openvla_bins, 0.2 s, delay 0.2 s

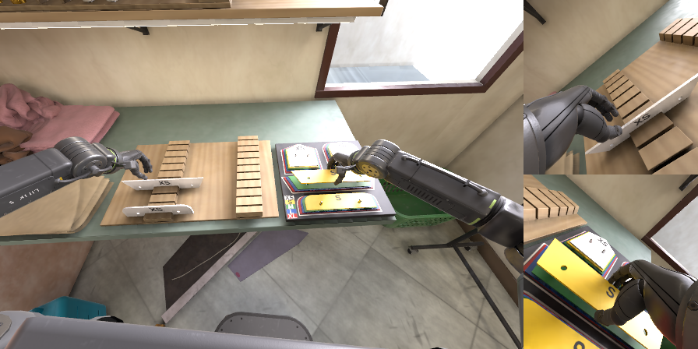R 233 1 667, -9 63 77, -9 -78 62, 49, tips 13 9 104, 18 70 106, 3 70 105, -11 70 102, -23 67 92. L -357 -4 632, 11 62 78, 5 78 -62, 14, tips 12 -26 105, 20 -53 106, 5 -53 105, -9 -34 55, -18 -33 50. Base. Head 4 51. Camera 582, 0 -63 -78

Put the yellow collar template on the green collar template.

128 129 130 128 128 128 148 128 118 129 128 133 128 128 131 128 128 131 128 128 129 128 128 134 135 128 128 128 8 128 126 128 128 130 128 128 130 128 128 128 128 128 128 128 128 128 128 128 128
